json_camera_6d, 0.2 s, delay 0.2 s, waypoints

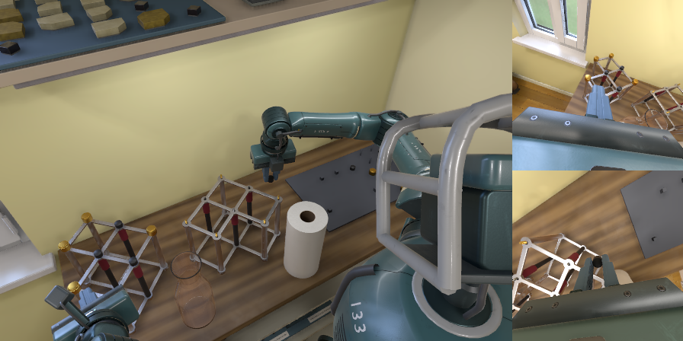R 41 16 1010, -3 61 79, 97 -18 18, 17. L -294 221 628, -54 -11 84, 78 -44 44, 0. Base. Camera 906, -1 -73 -69
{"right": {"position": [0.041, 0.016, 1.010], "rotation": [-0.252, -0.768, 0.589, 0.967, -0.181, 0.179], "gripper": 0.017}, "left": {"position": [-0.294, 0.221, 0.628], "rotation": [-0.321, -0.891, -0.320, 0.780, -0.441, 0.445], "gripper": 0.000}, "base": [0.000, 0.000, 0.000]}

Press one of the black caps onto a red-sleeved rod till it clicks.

{"right": {"position": [0.001, 0.032, 0.974], "rotation": [-0.263, -0.764, 0.589, 0.964, -0.193, 0.181], "gripper": 0.000}, "left": {"position": [-0.294, 0.221, 0.628], "rotation": [-0.321, -0.891, -0.320, 0.780, -0.441, 0.444], "gripper": 0.000}, "base": [0.000, 0.001, 0.001]}
